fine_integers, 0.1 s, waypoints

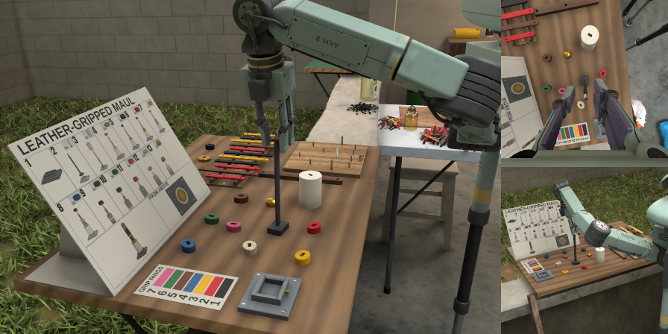R 686 144 206, -11 -18 -98, -87 50 1, 32. Base. Camera 735 983 492, 0 -92 -38, -100 1 -4
68605,14381,20619,14757,-25570,1491,3191,0,0,0

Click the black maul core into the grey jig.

68605,14381,15619,14658,-25711,1501,3131,3,1,-5
